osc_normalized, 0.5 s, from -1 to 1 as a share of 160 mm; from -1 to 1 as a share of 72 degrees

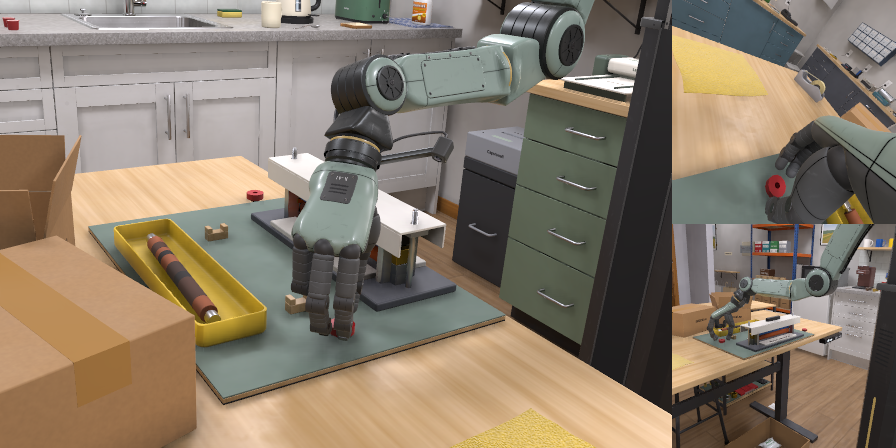R 557 374 37, 0 0 -100, 47 88 0, 38, tips 19 27 148, 30 84 150, 8 85 150, -14 48 79. Base. Camera 714 1079 421, -19 -91 -36, -98 18 5

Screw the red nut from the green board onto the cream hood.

[-0.002, -0.001, -0.056, 0.000, 0.000, 0.000, 0.60, 0.001, 0.042, 0.000, 0.000, -0.044, 0.000, -0.003, -0.044, 0.000, 0.000, 0.000, 0.000, 0.000, 0.000, 0.000]
